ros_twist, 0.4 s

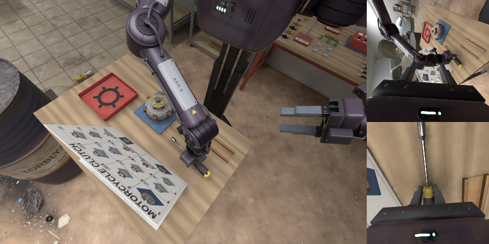R 440 86 854, -1 0 -100, -96 26 1, 27. L 332 254 1195, 19 -86 -47, -10 46 -88, 60. Base. Camera 639 131 1539, -42 -22 -88, -53 85 4

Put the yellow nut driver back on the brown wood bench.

right_twist: {linear: {x: 0.000, y: -0.001, z: 0.000}, angular: {x: 0.00, y: 0.00, z: 0.00}}
right_gripper: {position: 0.060}
left_twist: {linear: {x: 0.000, y: 0.000, z: 0.000}, angular: {x: 0.00, y: 0.00, z: 0.00}}
left_gripper: {position: 0.060}
cmd_vel: {linear: {x: 0.000, y: 0.000}, angular: {z: 0.000}}
